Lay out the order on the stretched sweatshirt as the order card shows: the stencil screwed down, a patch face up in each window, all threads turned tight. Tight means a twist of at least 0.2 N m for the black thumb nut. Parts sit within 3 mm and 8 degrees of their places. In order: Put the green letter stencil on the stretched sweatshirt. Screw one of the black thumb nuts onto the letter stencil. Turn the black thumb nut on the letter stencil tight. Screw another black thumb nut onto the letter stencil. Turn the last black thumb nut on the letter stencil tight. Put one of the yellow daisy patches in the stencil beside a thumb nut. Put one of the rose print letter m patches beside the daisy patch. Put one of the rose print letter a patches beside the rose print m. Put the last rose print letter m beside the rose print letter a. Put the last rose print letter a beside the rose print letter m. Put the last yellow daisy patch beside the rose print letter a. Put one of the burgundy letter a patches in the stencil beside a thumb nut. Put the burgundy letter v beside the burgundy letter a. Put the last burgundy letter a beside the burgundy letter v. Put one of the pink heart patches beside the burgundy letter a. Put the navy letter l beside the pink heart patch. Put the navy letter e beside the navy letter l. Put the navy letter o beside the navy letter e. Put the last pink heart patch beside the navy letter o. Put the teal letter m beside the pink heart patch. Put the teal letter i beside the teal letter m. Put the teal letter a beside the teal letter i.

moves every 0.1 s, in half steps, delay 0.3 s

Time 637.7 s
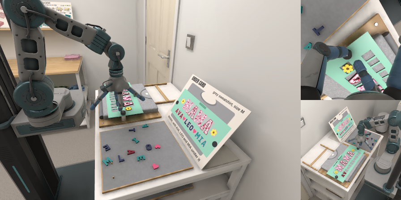C530 R465602413500600500462500593023t500479657i624500638m500521657r376500638e409501383

R550516371499586499500
R547534376499588499500
R542546397499584499500
R532548422499574499500
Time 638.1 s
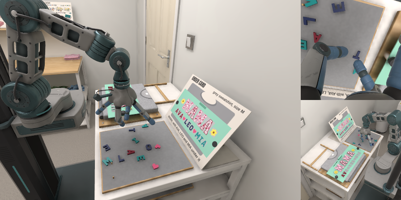C530 R477603381500600501533500594023t500479657i624500638m500521657r376500638e412504378

R520538450499554499500
R513528475499530499500
R507516493499512499500
hold
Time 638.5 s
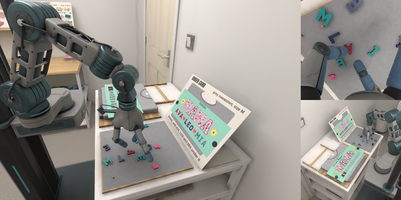C530 R484612361500600501580500560023t500479657i624500638m500521657r376500638e423509371

hold
hold
hold
R495512507500498500500
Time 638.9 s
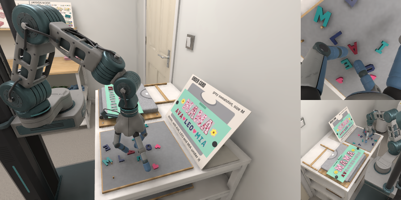C530 R485615359500600500585500553023t500479657i624500638m500521657r376500638e426510369

R492522510500496500500
R494526508
R498520504
R500514500
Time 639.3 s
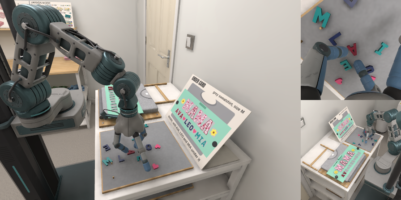C530 R485617360500600500584500554023t500479657i624500638m500521657r376500638e426510370

R500510500
hold
hold
hold
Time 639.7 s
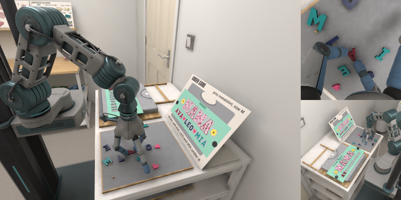C530 R484620360500600500584500554023t500479657i624500638m500521657r376500638e427511370

Rt500504500m500495500
hold
Rt500505500m500495500
Rt500505500m500494500
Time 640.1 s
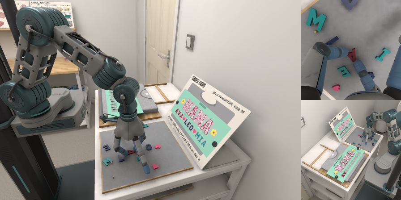C530 R484621360500600500584500554023t500479657i624500638m500521657r376500638e428512370

Rt500505500m500494500
Rt500501499m500498499
Rt500504498i498500502m500494497r502500501
Ri495500504r504500503
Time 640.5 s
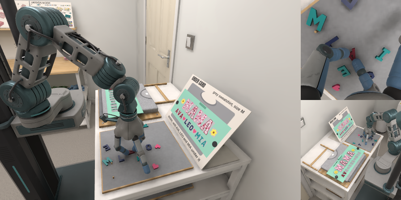C530 R484620360500600500584500554014t500484658i624500638m500516658r376500638e428511370

Rt500504498i494500505r506500505
Ri494500505r505500504
Ri495500504r505500504
R500502500i495500504r505500504
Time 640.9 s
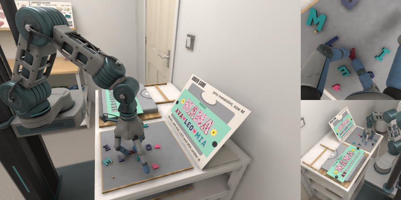C530 R484620360500600500584499554014t500483658i622500640m500516658r378500640e428511370

R500494500i495500504r504500504
R500482500r504500503
R498464504
R495444510r501500500
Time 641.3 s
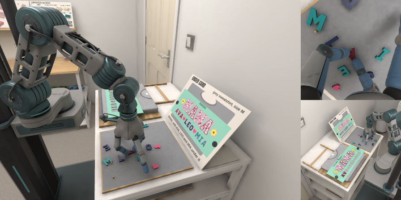C530 R484620360500600500584499554014t500483658i615500645m500516658r384500645e428511370

R489434529500498500500r501500501
R479434554
R469448582499496501500
R458470608500494503500
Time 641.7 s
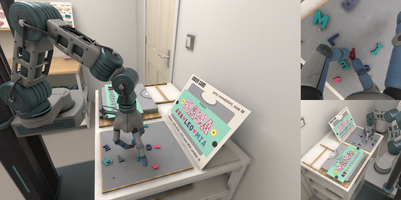C530 R484611362501600500584499554014t500484658i612500648m500516658r388500647e424509371

R450488626501494501500r498500499
R448498633501496501500
R446500637501496501500m500494497r497500498e476498524
R446502637501494501500r497500497
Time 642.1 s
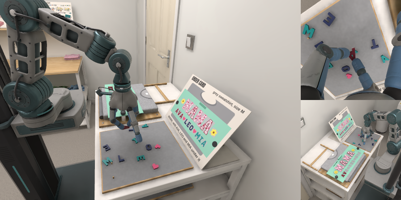C530 R476602381500600500582500557014t500484658i612500648m500516658r388500648e414503376

R443500637501494501500
R448500639
R448502639501496501500
R445502639501494501500
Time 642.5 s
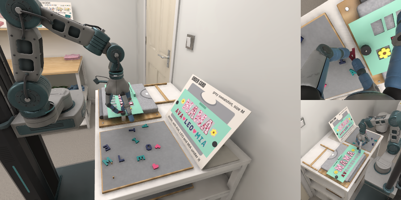C530 R465602409501600499580500560014t500484658i612500648m500516658r385500646e408502382

R445500639501494501500
R445500639503494500500
R446500637503494500500
R448502633501494501500
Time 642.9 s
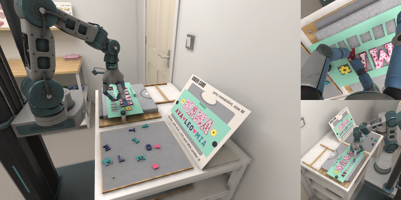C530 R454602438500600499578500562014t500484658i612500648m500516658r384500645e413502389

R453508618501494501500
R461518597
R472526568503496500500
R485530540
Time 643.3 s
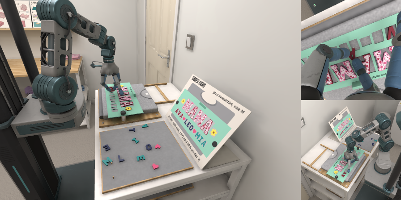C530 R443602467500600499576501565014t500484658i612500648m500516658r384500645e420504405

R495526518
R498520504
R500512500
hold
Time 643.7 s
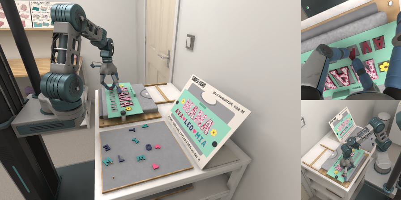C530 R438608479500600499574500567014t500484658i612500648m500516658r384500645e424507418

hold
hold
R501502501
R503504503
R503504503
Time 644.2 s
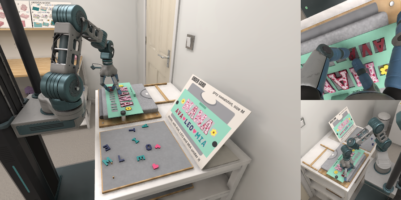C530 R438610480500600500574500567014t500484658i612500648m500516658r384500645e424508419

R500504500
R500506500
R500506500
R501504499
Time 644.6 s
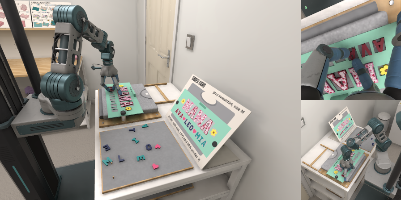C530 R439610480500600500574500567014t500484658i612500648m500516658r384500645e424508420

hold
hold
Rr499500499
Rt500502499i503500497m500497498r497500498
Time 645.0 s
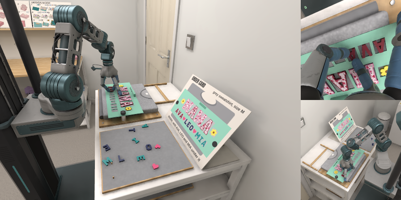C530 R439611480500600500574500567014t500483658i612500648m500516658r384500645e424509420

Rt500499499i509500493m500501499r495500495
Rt500497500i512500491m500503500r494500495
Rt500497500m500503500r495500495
R500500500m500504500
Ri502500498r498500498
R500498500m500503500
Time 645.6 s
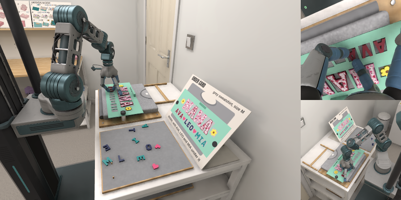C530 R439611480500600500574500567016t500482657i621500641m500517657r379500641e424509420

R500496500m500501500
R500488500m500499500
R501480499
R508478490500502500500
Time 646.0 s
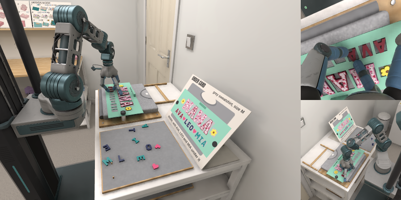C530 R439611480500600500574500567021t500480657i624500638m500520657r376500638e424509420

R515478478500506500500
R531474453500510500500
R545470430500514500500
R560478408500514500500
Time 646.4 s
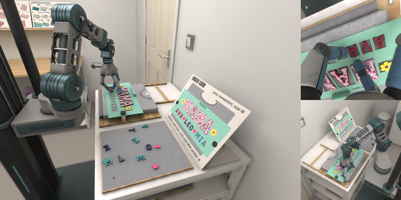C530 R439608479500600500575500566020t500480657i624500638m500519657r376500638e424508418

R569488394499516501500
R574496388499516501500
R575500383500516500500
R575500383499516499500
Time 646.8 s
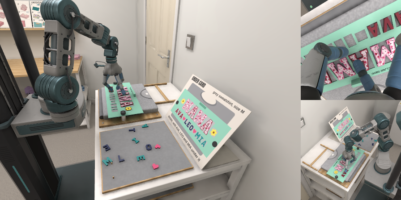C530 R450602463500600500581500559020t500480657i624500638m500519657r376500638e423504406

R577500385499516499500
R575500386497516500500
R575500386497516500500
R577500385499516499500
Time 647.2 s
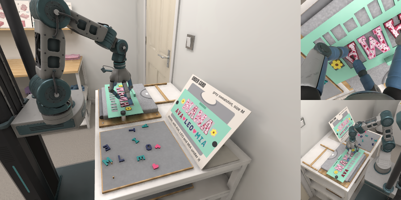C530 R464602441500600501587500550020t500480657i624500638m500519657r376500638e420503394

R577500385499516499500
R577500385499516499500e531518475
R575502386499516499500
R577504385499516499500
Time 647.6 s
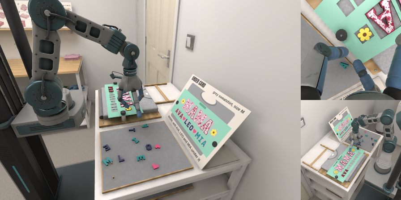C530 R481602413500600501592500538020t500480657i624500638m500519657r376500638e422503388

R577508388499516499500
R573522393499516499500
R566538400499516499500
R555546421499514499500
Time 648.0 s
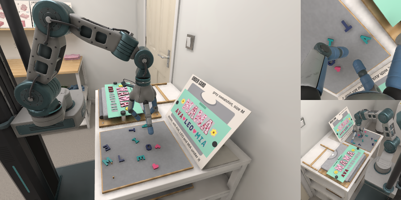C530 R495602392499600501596500529020t500480657i624500638m500519657r376500638e431507382

R542544446499512499500
R524532470497508497500
R512522489
R504510499
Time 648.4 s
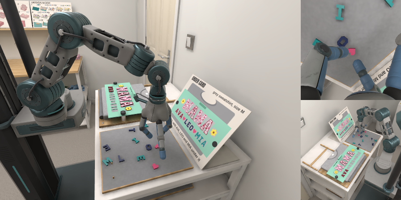C530 R509610369499600501599501517020t500480657i624500638m500519657r376500638e443514375

hold
hold
R500500503
hold
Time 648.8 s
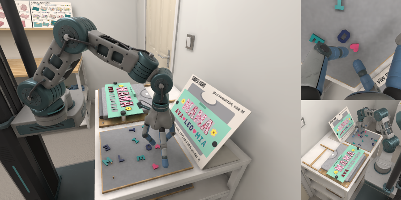C530 R512614366500600500599500514020t500480657i624500638m500519657r376500638e447517374

hold
R500512508e500510500
R499526517500502500500
R496530514
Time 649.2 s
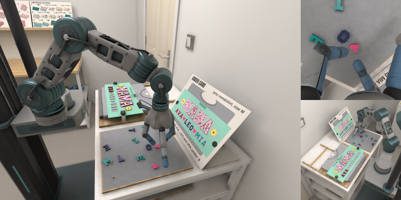C530 R512614366500600500599500514020t500480657i624500638m500519657r376500638e447517374

R498524507
R500516500
R500510500
hold
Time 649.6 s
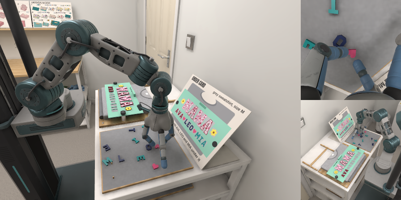C530 R512618368500600500599500514020t500480657i624500638m500519657r376500638e448519374

hold
R500500500
hold
hold
Rt500505500m500496500
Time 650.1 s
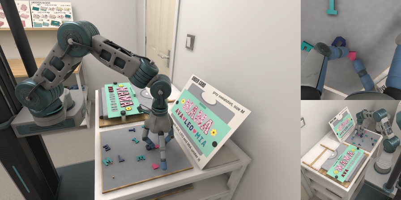C530 R511621369500600500599500514020t500480657i624500638m500519657r376500638e449520374

hold
Rt500505500m500496500
Rt500505500m500496500
Rt500505500m500495500
Rt500506500m500495500
Rt500506500m500495500
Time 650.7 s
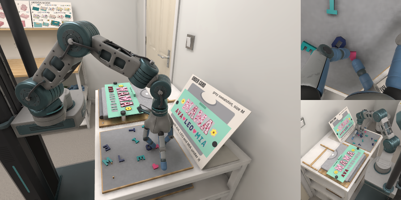C530 R511621369500600500599500514012t500485658i624500638m500516657r376500638e449520374

Rt500501499m500498499
Rt500503497i498500502m500495497r502500502
Ri496500503r504500503
Ri495500504r505500504
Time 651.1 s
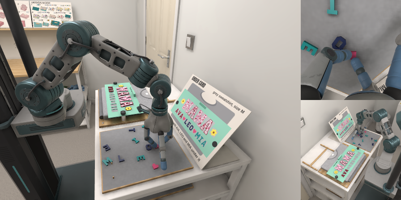C530 R511620369500600500599500514004t500490659i624500638m500513658r376500638e449520374

Ri495500504r505500504
Ri493500505r507500505
R500500500
R500494500i495500504r505500504
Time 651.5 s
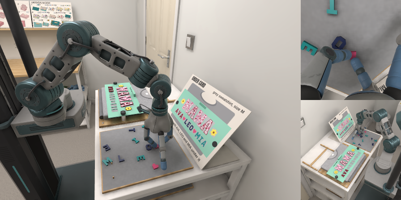C530 R511621369500600500599500514005t500489658i620500641m500512658r380500641e449520374

R500482500
R498462504500498500500
R494442511500492500500
R483432526500482500500
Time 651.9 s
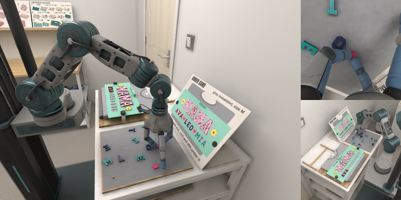C530 R511620369500600500599500514005t500489657i614500646m500513658r386500646e449519374

R468434545501468501500
R451450571501456501500
R436472596499452501500
R425488611499450501500
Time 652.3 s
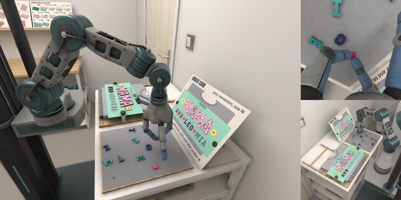C530 R510609371501600500598499520004t500489657i612500648m500513658r388500648e444515376

R420496618501450501500
R420500618501448501500
R419500619500448503500
R419500619500450503500e463494525
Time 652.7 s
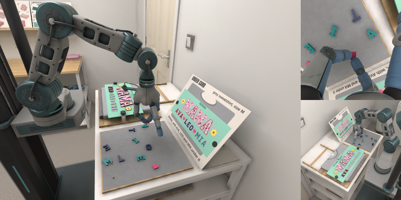C530 R497602390501600499586500551004t500489657i612500648m500513658r388500648e432507382

R417500620501450501500
R416500619501450501500
R420500621501448501500
R420502621501450501500
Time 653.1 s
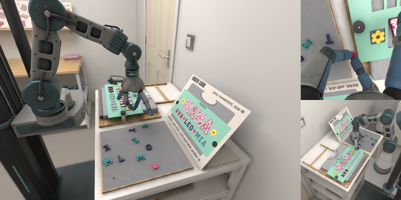C530 R481602415501600499561500579005t500489657i612500648m500513658r388500648e422504388

R419500619501450501500
R420500618500450503500
R423500615500448503500
R431508603501450501500e510512559
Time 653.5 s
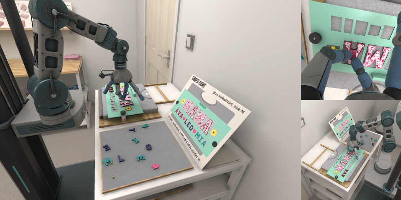C530 R464602441501600500528500596005t500489657i612500648m500513658r388500648e420503394

R443516583501452501500
R457526557501462501500
R477530534503476500500
R491526517503488500500
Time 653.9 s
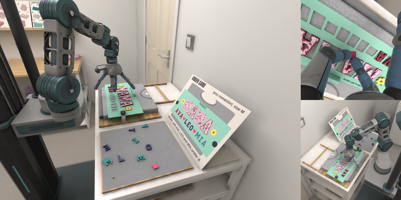C530 R448603465500600499491501600005t500489657i612500648m500513658r388500648e423504406

R498518504
R501512501
R501506499
hold
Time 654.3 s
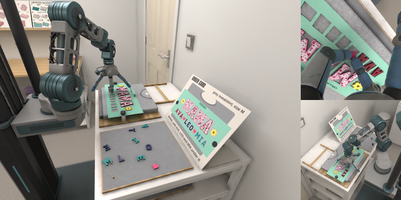C530 R442608473500600500471500596005t500489657i612500648m500513658r388500648e424506414

hold
hold
hold
R501502499
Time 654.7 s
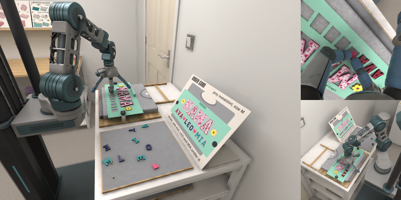C530 R442610473500600500471500596005t500489657i612500648m500513658r388500648e424506415

R501504499
R500506500
R500506500
R499506499
R499504499
